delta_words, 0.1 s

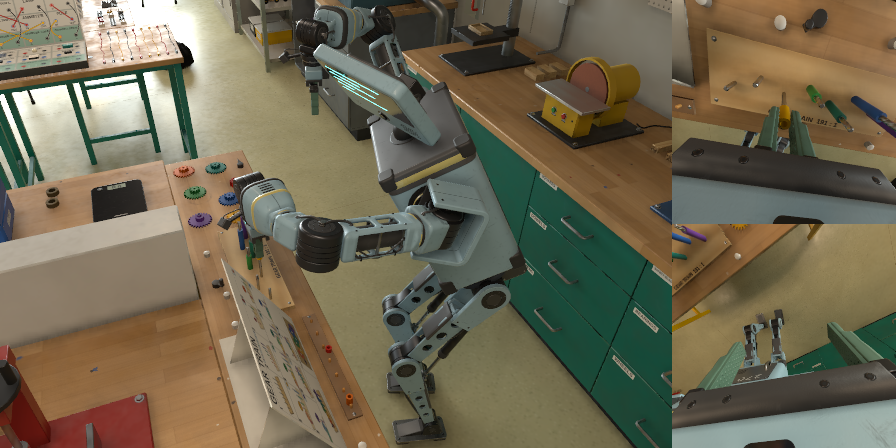R -72 769 1581, 0 100 0, -5 0 100, 110. L -223 1020 1189, 0 100 0, -36 0 93, 15. Base. Camera 1131, -1 62 79, 100 1 0

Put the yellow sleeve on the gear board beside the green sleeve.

L down 3 tipaway 0 close 8 B500500500
